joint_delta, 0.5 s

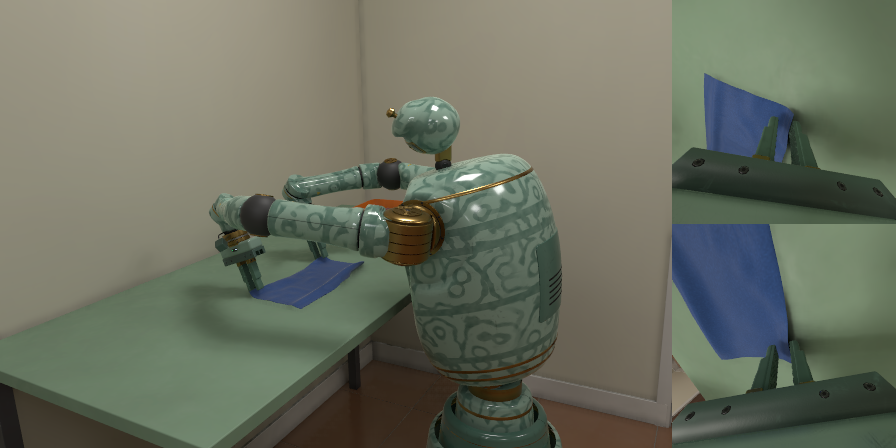R joints 110 17 -103 58 155 -122 -8, 584 -149 24, -34 -1 -94, 94 1 -34, 18. L joints 113 18 -109 59 158 -118 -12, 585 158 26, -34 -1 -94, 94 1 -34, 18. Torso joints 204. Base. Camera -395 1278 548, 53 -82 -24, -85 -53 -5

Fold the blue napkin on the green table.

R526522521543440541499500 L529518517539440541501500 B500500500
